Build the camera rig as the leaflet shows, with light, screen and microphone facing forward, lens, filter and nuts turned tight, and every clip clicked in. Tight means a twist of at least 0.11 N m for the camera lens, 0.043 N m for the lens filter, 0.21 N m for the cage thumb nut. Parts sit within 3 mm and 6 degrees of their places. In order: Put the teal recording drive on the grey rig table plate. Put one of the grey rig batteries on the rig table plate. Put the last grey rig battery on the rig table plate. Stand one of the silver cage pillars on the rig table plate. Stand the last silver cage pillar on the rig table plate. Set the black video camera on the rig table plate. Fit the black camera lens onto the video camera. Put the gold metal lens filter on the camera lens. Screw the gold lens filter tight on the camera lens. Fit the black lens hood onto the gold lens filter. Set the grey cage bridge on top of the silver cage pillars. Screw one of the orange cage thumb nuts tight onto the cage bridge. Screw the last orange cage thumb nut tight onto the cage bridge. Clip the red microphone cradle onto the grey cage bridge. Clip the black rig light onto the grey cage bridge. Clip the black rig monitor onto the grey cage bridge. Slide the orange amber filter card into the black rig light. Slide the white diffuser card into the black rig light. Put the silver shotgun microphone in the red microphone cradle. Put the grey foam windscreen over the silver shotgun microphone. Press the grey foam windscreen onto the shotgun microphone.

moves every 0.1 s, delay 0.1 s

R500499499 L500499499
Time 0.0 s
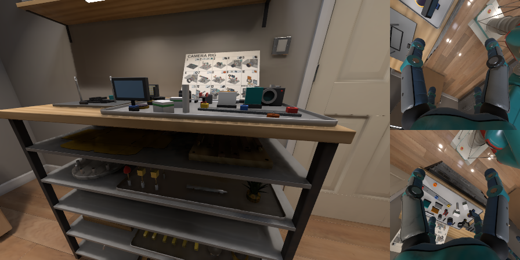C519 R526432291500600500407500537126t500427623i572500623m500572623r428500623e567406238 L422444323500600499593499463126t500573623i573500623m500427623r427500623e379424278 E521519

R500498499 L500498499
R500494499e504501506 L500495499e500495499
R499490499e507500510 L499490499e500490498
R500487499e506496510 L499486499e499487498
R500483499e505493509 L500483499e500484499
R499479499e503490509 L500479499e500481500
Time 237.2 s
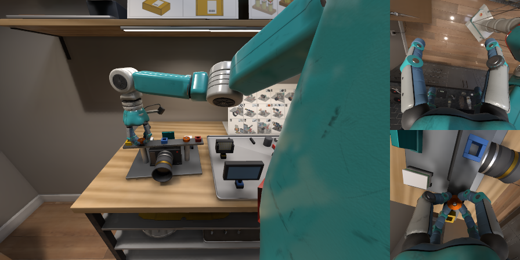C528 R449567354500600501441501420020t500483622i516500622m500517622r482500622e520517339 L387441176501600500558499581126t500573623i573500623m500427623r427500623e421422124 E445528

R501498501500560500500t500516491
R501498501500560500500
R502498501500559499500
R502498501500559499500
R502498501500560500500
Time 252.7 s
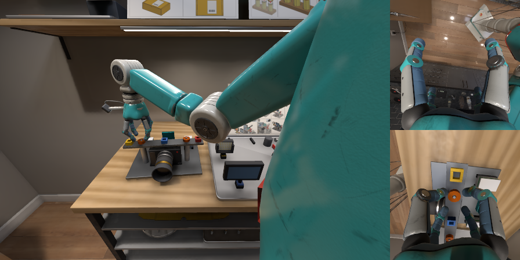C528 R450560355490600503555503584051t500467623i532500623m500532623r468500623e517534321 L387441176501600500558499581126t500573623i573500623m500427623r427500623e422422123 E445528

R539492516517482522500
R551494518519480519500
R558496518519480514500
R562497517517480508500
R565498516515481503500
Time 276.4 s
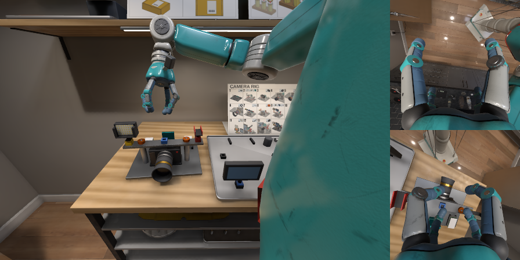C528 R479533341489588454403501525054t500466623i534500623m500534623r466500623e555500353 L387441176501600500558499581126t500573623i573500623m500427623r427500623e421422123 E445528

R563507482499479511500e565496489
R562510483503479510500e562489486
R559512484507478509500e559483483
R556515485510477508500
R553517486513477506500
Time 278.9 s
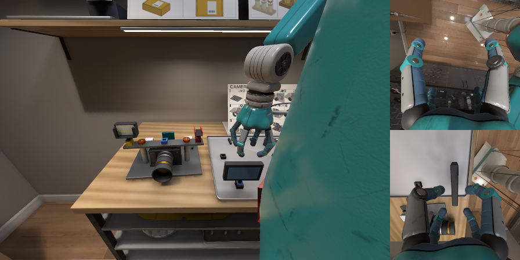C528 R537556327500600500428500430054t500466623i534500623m500534623r466500623e585449342 L387441176501600500558499581126t500573623i573500623m500427623r427500623e421422123 E445528

hold
hold
hold
R500503501i499500500r501500500
R500509500t500509498i487500497m500487497r513500497
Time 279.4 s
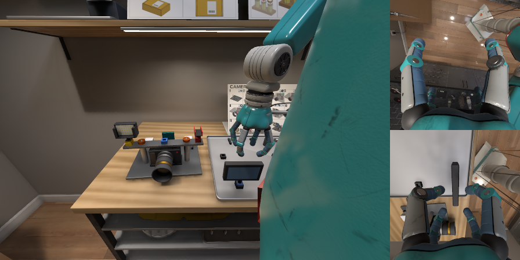C528 R537556327500600500428500430054t500466623i534500623m500534623r466500623e582448342 L387441176501600500558499581126t500573623i573500623m500427623r427500623e421422123 E445528

R500512499t500503500i497500500m500497500r503500500e465492508
R499512499t500508498i488500497m500488497r512500497e468497507
R499511500501500500500t500518493i475500489m500475489r525500489e470500506
R499512500t500499501i503500501m500503501r497500501e463499505
R499512501502500501500m500510504e440493502
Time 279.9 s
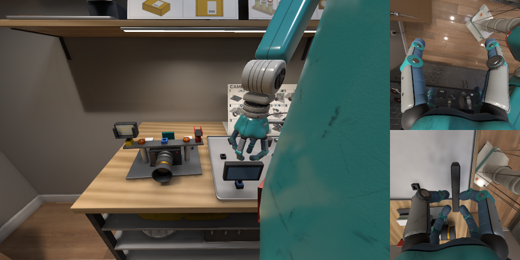C528 R536563327500600501428501430019t500481619i514500617m500514617r486500617e564446346 L387441176501600500558499581126t500573623i573500623m500427623r427500623e421422123 E445528

R500509499500499500500e431491496
R501504497e456495495
Re486499498
hold
hold
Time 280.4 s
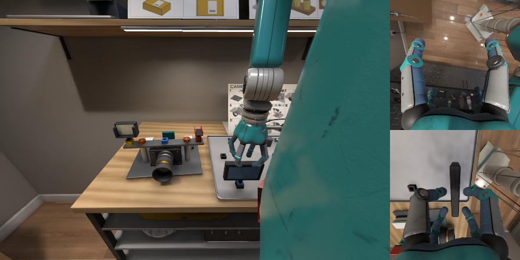C528 R536566326500600501429500430045t500471623i529500623m500529623r471500623e545443345 L387441176501600500558499581126t500573623i573500623m500427623r427500623e421422123 E445528

hold
hold
R500490500t500496500i504500500m500504500r496500500e504491497
R501482500e507483493
R501486499e506487495
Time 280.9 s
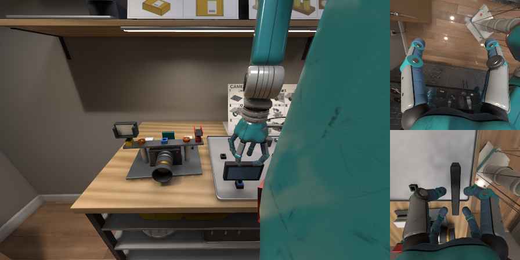C528 R536563327500600501429500430051t500468623i532500623m500532623r468500623e547440344 L387441176501600500558499581126t500573623i573500623m500427623r427500623e421422123 E445528

Re502496498
hold
hold
hold
hold
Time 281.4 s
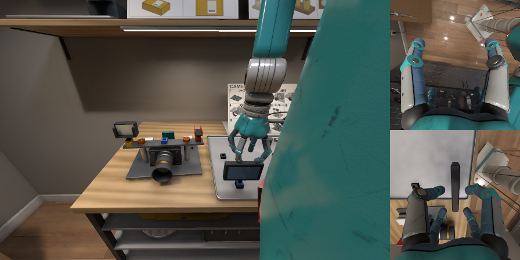C528 R536561326500600501429500430053t500467623i533500623m500533623r467500623e547438343 L387441176501600500558499581126t500573623i573500623m500427623r427500623e421422123 E445528

R502499499
hold
hold
hold
hold
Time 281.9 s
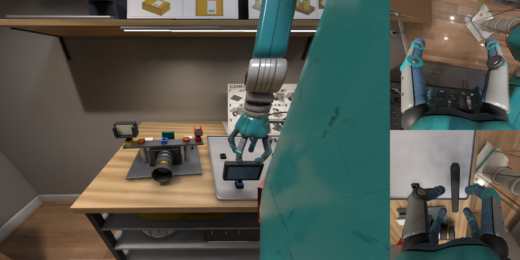C528 R537562326500600501429501430053t500467623i533500623m500533623r467500623e548438343 L387441176501600500558499581126t500573623i573500623m500427623r427500623e421422123 E445528

hold
hold
R500499500500499500500
R499499500500497501500
R498499500500495501500
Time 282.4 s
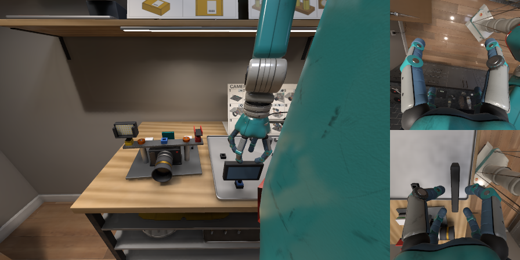C528 R536562326499600501430500428053t500467623i533500623m500533623r467500623e548438343 L387441176501600500558499581126t500573623i573500623m500427623r427500623e421422123 E445528

R497499500501494502500
R496499501501493503500
R495499501500491503500
R494499501501489504500
R492499501501488505500
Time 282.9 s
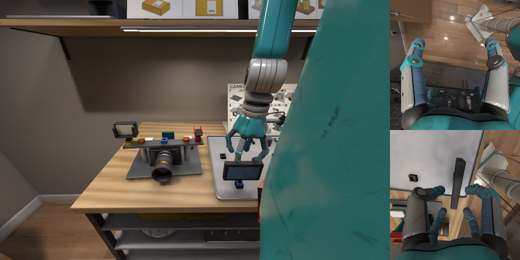C528 R534562327494600502442498418053t500467623i533500623m500533623r467500623e549439344 L387441176501600500558499581126t500573623i573500623m500427623r427500623e421422123 E445528

R492498501501487505500
R492498501502485505500
R491498501503484506500
R489498501503483506500
R488497501503481507500
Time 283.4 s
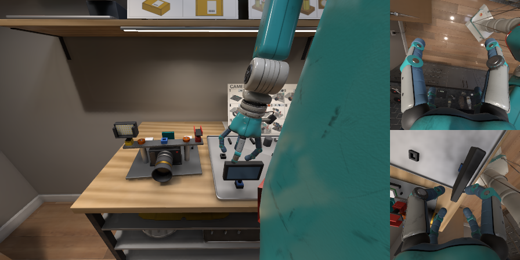C528 R528561328483599503468497405053t500467623i533500623m500533623r467500623e553440344 L387441176501600500558499581126t500573623i573500623m500427623r427500623e421422123 E445528

R488497501504479508500
R487496501505478508500
R487495501506478508500
R485494501507477509500
R485494500508475510500
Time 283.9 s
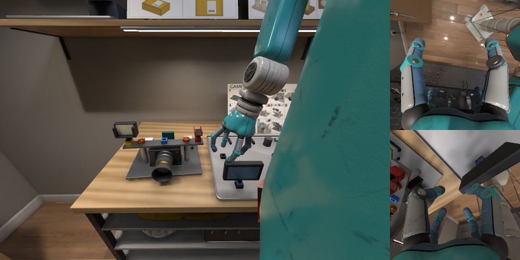C528 R520559328468595503509506401053t500467623i533500623m500533623r467500623e558441345 L387441176501600500558499581126t500573623i573500623m500427623r427500623e421422123 E445528

R485493500509474510500
R485492499511474510500
R485491499512473511500e510504501
R485490498513472511500
R485489498514471512500
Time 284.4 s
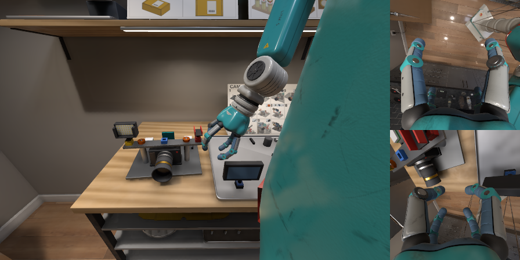C528 R511555328449586501552531421053t500467623i533500623m500533623r467500623e564443345 L387441176501600500558499581126t500573623i573500623m500427623r427500623e421422123 E445528

R485488497516471512500
R486487496517471513500
R486486495519470513500
R488485495521471514500
R488484495522470515500
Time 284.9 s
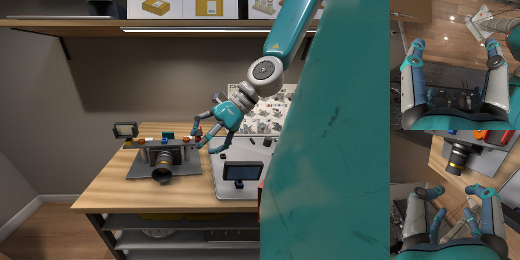C528 R503548326431573495571565474053t500467623i533500623m500533623r467500623e571446345 L387441176501600500558499581126t500573623i573500623m500427623r427500623e421422123 E445528

R490484494524470515500
R491484493526470515500
R492483492527471515500
R494483492528472515500e517508496
R496484492530472516500e519509496
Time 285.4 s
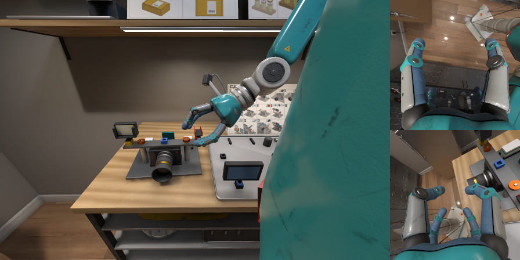C528 R498540322419557486545576546053t500467623i533500623m500533623r467500623e580449344 L387441176501600500558499581126t500573623i573500623m500427623r427500623e421422123 E445528

R498485491532471517500e517508496
R500486491533472517500
R501486490534473518500
R503487490535473518500
R505489491537473518500e516507494
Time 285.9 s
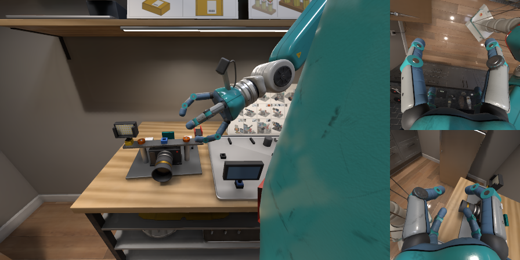C528 R498532317414543473488534593053t500467623i533500623m500533623r467500623e590454341 L387441176501600500558499581126t500573623i573500623m500427623r427500623e421422124 E445528

R507492492538474518500e513506495
R508494492538475518500e513506494
R509496492538476518500
R512501495538478515500
R517512501532488506500e526514485
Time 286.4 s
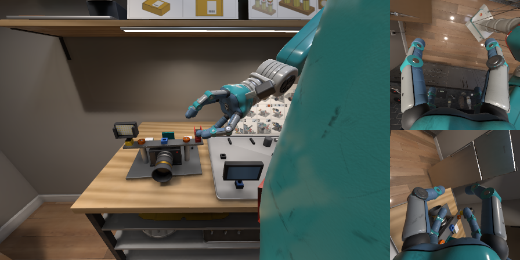C528 R502531313416539463448457574053t500467623i533500623m500533623r467500623e598458337 L387441176501600500558499581126t500573623i573500623m500427623r427500623e421422123 E445528

R523526510513509492500e536522477
R528534514490531481500e538526471
R531537513474545478500
R531537506467546481500
R524532498467536490500e525533467
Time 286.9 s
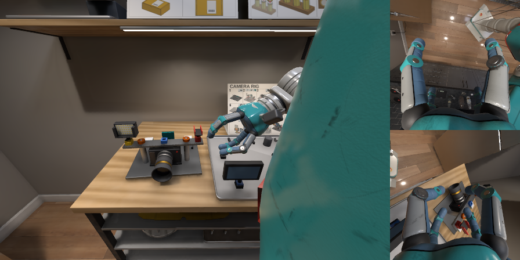C528 R517549320421561496485486598053t500467623i533500623m500533623r467500623e617472321 L387441176501600500558499581126t500573623i573500623m500427623r427500623e421422124 E445528

R514527493471527498500e519534471
R505520490474522503500e513533474
R496511490475520506500e507530479
R488499495475520511500e504526483
R481487505475522516500e501523488
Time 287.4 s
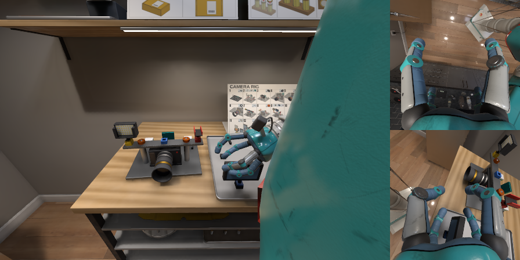C528 R518558316416554501525537589053t500467623i533500623m500533623r467500623e623489308 L387441176501600500558499581126t500573623i573500623m500427623r427500623e421422123 E445528

R478476518475525519500e499518494
R478468528475526521500e497513499
R481464537474529523500e496512501
R487466541474529523500e496511502
R494471542475529521500e496511502
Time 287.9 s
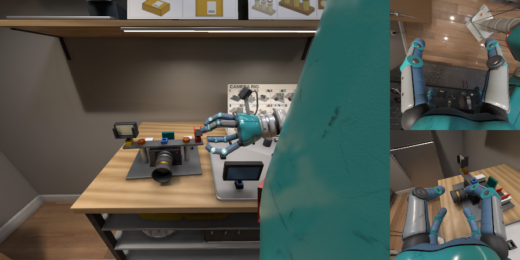C528 R508542332407523528534583544053t500467623i533500623m500533623r467500623e622497307 L387441176501600500558499581126t500573623i573500623m500427623r427500623e421422123 E445528

R500477541475528519500e496511501
R505483540475528518500e496511501
R510489537476527517500e495510501
R513496534476527515500
R515502530475526514500
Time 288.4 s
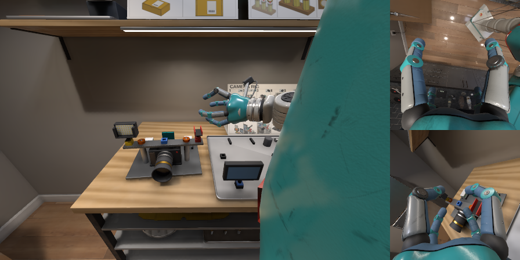C528 R512534354425516564510599487053t500467623i533500623m500533623r467500623e620502308 L387441176501600500558499581126t500573623i573500623m500427623r427500623e421422123 E445528

R516506526475525513500
R517510520476523511500
R516514515476522509500
R516517510476522507500
R516518504477521506500
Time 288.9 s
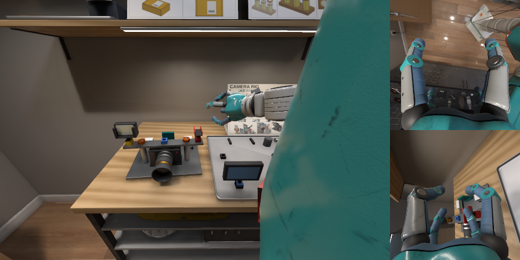C528 R521541364451537579476582448053t500467623i533500623m500533623r467500623e617506309 L387441176501600500558499581126t500573623i573500623m500427623r427500623e421422123 E445528

R515520499477519505500
R513520495477517504500
R512519491478516503500
R511518488479515502500
R509517485480514500500
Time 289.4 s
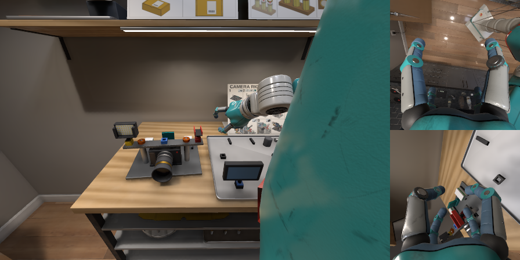C528 R529553361472566570451553431053t500467623i533500623m500533623r467500623e614510310 L387441176501600500558499581126t500573623i573500623m500427623r427500623e421422123 E445528

R508515482480512500500
R507513480481511499500
R507511479482510498500
R506509479483508498500
R505507479483507498500
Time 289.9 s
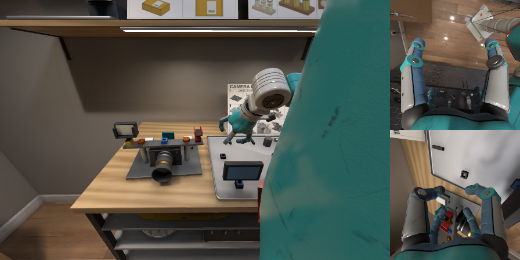C528 R533561350485587547437529428053t500467623i533500623m500533623r467500623e612513312 L387441176501600500558499581126t500573623i573500623m500427623r427500623e421422123 E445528

R505505479484507498500
R504504479486506497500
R504503480487504497500
R504501481488503497500
R504500483489503497500e497506500
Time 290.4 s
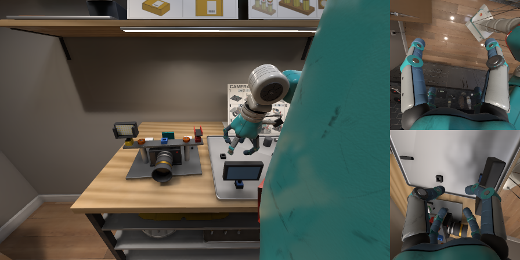C528 R535564338493597524431513429053t500467623i533500623m500533623r467500623e610514313 L387441176501600500558499581126t500573623i573500623m500427623r427500623e421422123 E445528

R503499484490503497500
R503498485491502498500
R503498487492501498500
R503498488493501498500
R502498490494501498500
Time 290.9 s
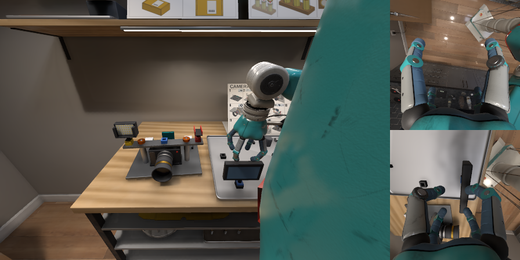C528 R536563330498600508429504430053t500467623i533500623m500533623r467500623e609516313 L387441176501600500558499581126t500573623i573500623m500427623r427500623e421422124 E445528

R502498492495501498500
R501498494496501498500
R501498495497500499500
R501498497498500500500
R501499499499500500500
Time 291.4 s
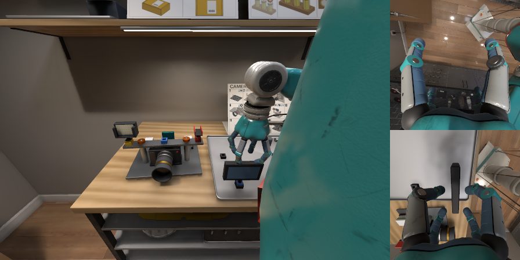C528 R537563327500600501428501430053t500467623i533500623m500533623r467500623e608516314 L387441176501600500558499581126t500573623i573500623m500427623r427500623e421422124 E445528

hold
hold
hold
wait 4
R500505500t500503499i496500499m500495498r504500499
R499512500t500514496i481500494m500480493r519500494
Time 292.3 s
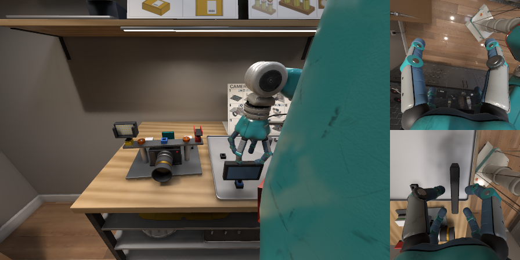C528 R537564327500600501428501430052t500467623i533500623m500533623r467500623e608517314 L387441176501600500558499581126t500573623i573500623m500427623r427500623e421422124 E445528

R500519500t500504499i495500499m500494499r505500499e499508492
R500521500t500514495i480500493m500480493r519500493e499509490
R500516500t500495502i507500503m500508503r493500503
R500507500m500509503
R501503500t500491503i513500504m500513504r488500504
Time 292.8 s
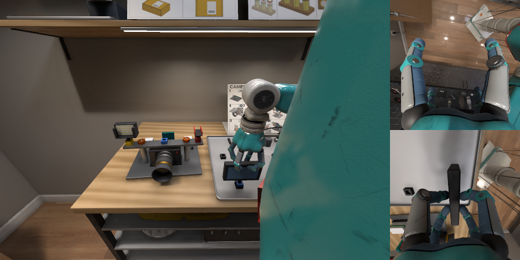C528 R537573327500600501429501430037t500473622i524500622m500524622r475500622e608520311 L387441176501600500558499581126t500573623i573500623m500427623r427500623e421422123 E445528

Rt500496501i506500502m500507502r494500502
Rt500499501m500502501r498500501
Rt500504500i496500500m500496500r504500500
Rt500512500i487500500m500487500r513500500
Rt500513500m500487500r513500500
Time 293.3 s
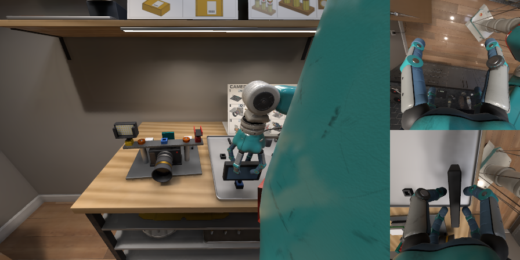C528 R537573327500600501428501430039t500474623i527500624m500527624r473500624e608520310 L387441176501600500558499581126t500573623i573500623m500427623r427500623e421422123 E445528

Rt500511500i488500500m500488500r512500500
Rt500508496i487500494m500487494r512500494
Rt500518488i472500482m500472482r527500483
Rt500527480i462500468m500462468r537500469
Rt500527480i463500469
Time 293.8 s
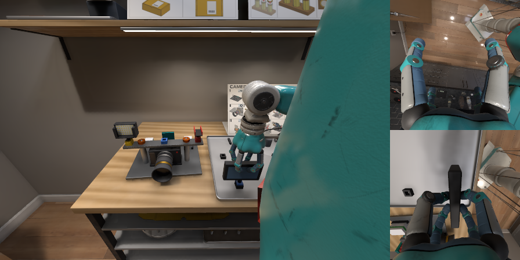C528 R537573327500600501428501430022t500482622i518500623m500518623r482500622e608520310 L387441176501600500558499581126t500573623i573500623m500427623r427500623e421422123 E445528

Rt500527481i462500468m500462468r537500469
Rt500527481i462500467m500462467r538500468
R500499500500500500500
R500497500
R500488500
R500478501499499501500
R499472504495497507500
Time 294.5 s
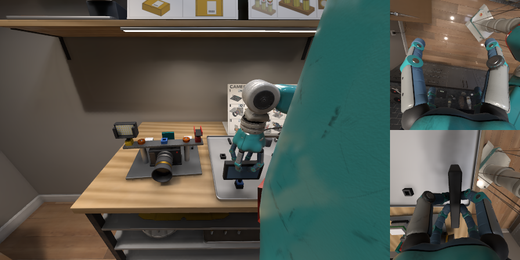C528 R537570327500600500429500430021t500483622i518500623m500518623r482500622e608518312 L387441176501600500558499581126t500573623i573500623m500427623r427500623e421422123 E445528

R498469508491494514500
R491465515488491519500e508491498
R481460521487489521500
R468459526489490519500
R458460529492493515500
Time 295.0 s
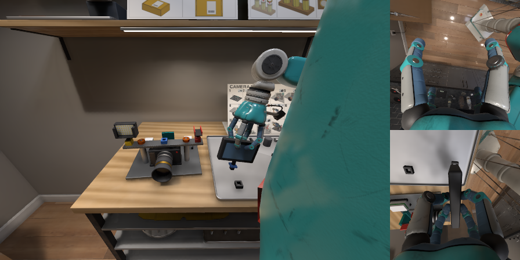C528 R530551334472594480444467424021t500483621i518500623m500518623r482500622e608514317 L387441176501600500558499581126t500573623i573500623m500427623r427500623e421422124 E445528

R450465528496496508500
R446471525499498502500
R444477522502499498500e445492546
R442483519505501495500e438491541
R441488518508503491500e433490536
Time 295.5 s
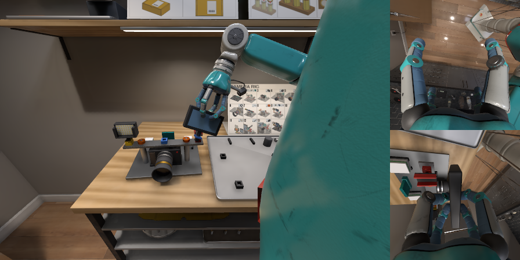C528 R502536348467591475452460422021t500483621i518500623m500518623r482500622e581510341 L387441176501600500558499581126t500573623i573500623m500427623r427500623e421422123 E445528

R441492516509505488500e431483531
R442499513511506484500e428478525
R448506510513507482500e430477517
R464514506512506485500e447487507
R480518503509504490500e467495501
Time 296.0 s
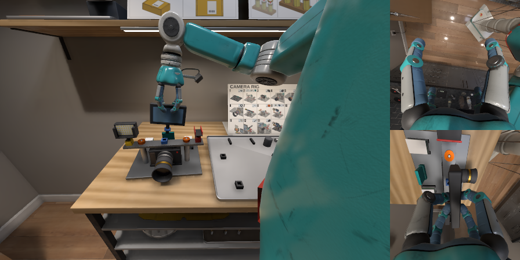C528 R473537356492600495437491423021t500483621i518500623m500518623r482500622e545501353 L387441176501600500558499581126t500573623i573500623m500427623r427500623e422422123 E445528

R493513501505502495500e486498500
hold
hold
hold
hold
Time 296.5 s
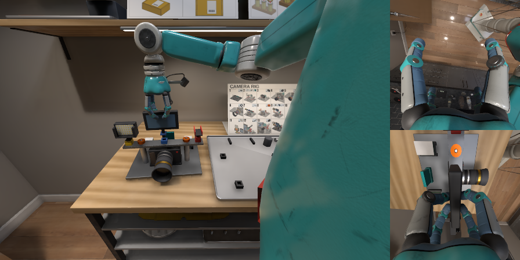C528 R469542356499600501435500424021t500483621i518500623m500518623r482500622e542500353 L387441176501600500558499581126t500573623i573500623m500427623r427500623e421422123 E445528

R501500499499501500500
R502503498498501501500
R502504498498500501500
R501503499
R501503500
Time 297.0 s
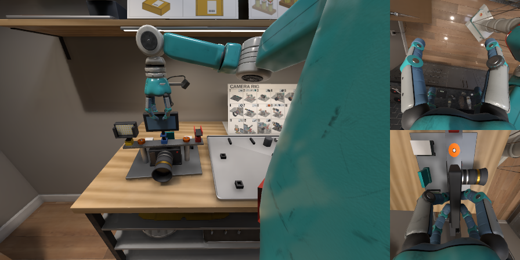C528 R470544356498600499435498424021t500483621i518500623m500518623r482500622e542502352 L387441176501600500558499581126t500573623i573500623m500427623r427500623e421422123 E445528

R501504500t500526482i462500466m500461466
R501504500
R501503499
hold
R500499499
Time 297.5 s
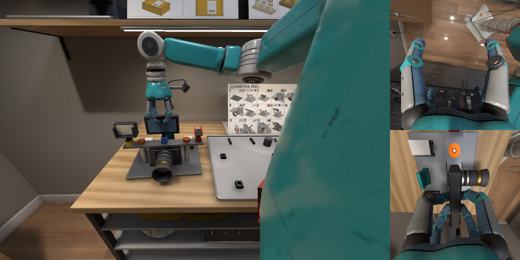C528 R470546356499600499435498424021t500483621i518500623m500518623r482500622e543503352 L387441176501600500558499581126t500573623i573500623m500427623r427500623e421422123 E445528

hold
hold
hold
R501500499
R501503499
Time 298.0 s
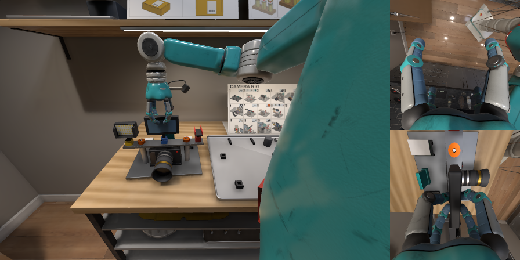C528 R470547356499600499435498424021t500483621i518500623m500518623r482500622e543503352 L387441176501600500558499581126t500573623i573500623m500427623r427500623e421422123 E445528

R501504499
R501506499
R501508500
R501510500
R501513499
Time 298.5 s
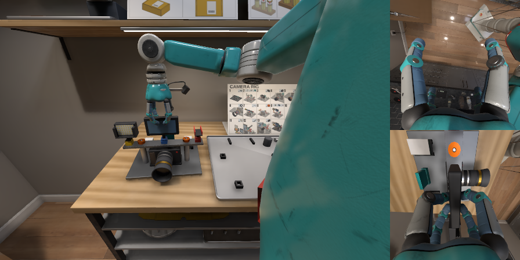C528 R469547357498600499435498424022t500483621i518500622m500518623r482500622e542503352 L387441176501600500558499581126t500573623i573500623m500427623r427500623e421422124 E445528

R501515500t500527481i462500468m500462467
R500499501
R500499500
hold
hold
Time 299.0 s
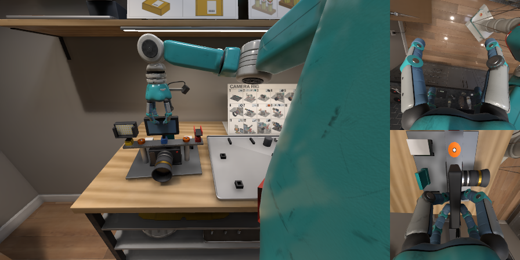C528 R470547356499600498435498424021t500483621i518500622m500518623r482500622e543503352 L387441176501600500558499581126t500573623i573500623m500427623r427500623e421422123 E445528

hold
hold
R501498499
R501497499
hold
